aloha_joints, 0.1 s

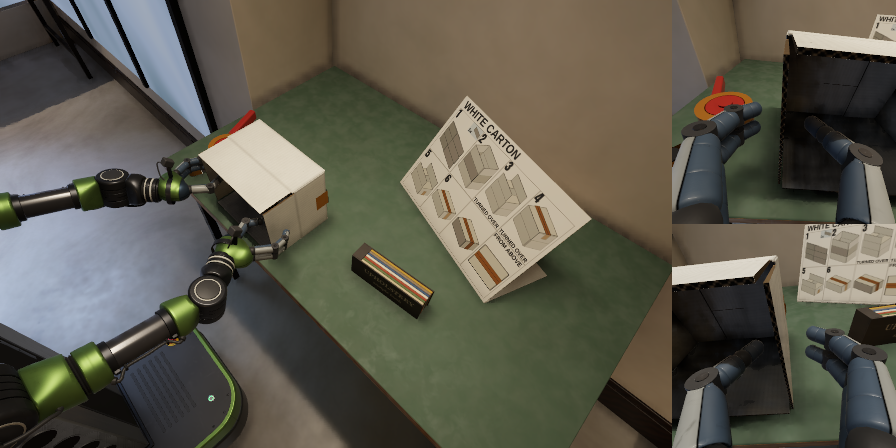R joints -3 -21 95 95 -39 -6, 520 -131 112, 98 3 -21, 3 -100 0, 46, tips 0 -31 145, 12 32 146, -12 31 146. L joints -7 -22 96 99 -32 -9, 511 132 110, 98 3 -20, 3 -100 0, 47, tips 0 31 145, 12 -32 146, -12 -33 147. Torso joints 689. Base. Camera 277 -612 855, 39 43 -81, 74 -67 0
[-0.120, -0.389, 1.673, 1.735, -0.555, -0.161, 0.37, 0.000, 0.031, 0.145, 0.012, -0.032, 0.146, -0.012, -0.033, 0.147, -0.056, -0.361, 1.658, 1.663, -0.678, -0.110, 0.36, 0.000, -0.031, 0.145, 0.012, 0.032, 0.146, -0.012, 0.031, 0.146, 0.689, 0.000, 0.000, 0.000]

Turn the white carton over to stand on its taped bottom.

[-0.120, -0.384, 1.673, 1.722, -0.556, -0.144, 0.31, 0.000, 0.026, 0.145, 0.012, -0.027, 0.146, -0.012, -0.028, 0.147, -0.055, -0.356, 1.656, 1.654, -0.680, -0.097, 0.31, 0.000, -0.027, 0.146, 0.012, 0.028, 0.147, -0.012, 0.027, 0.147, 0.689, 0.000, 0.000, 0.000]
